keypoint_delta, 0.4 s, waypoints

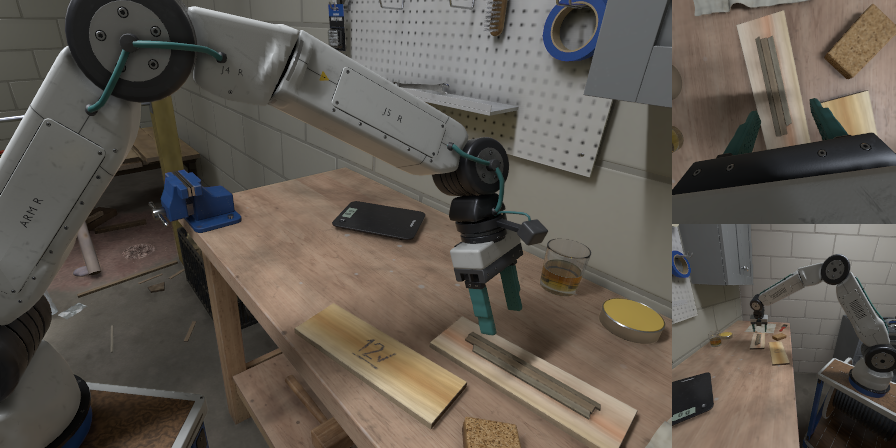R 246 400 495, 27 92 -28, -73 0 -68, 70. Camera 509, 0 45 89, 100 0 0

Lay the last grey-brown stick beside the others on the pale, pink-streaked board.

R495493501500501501499501501
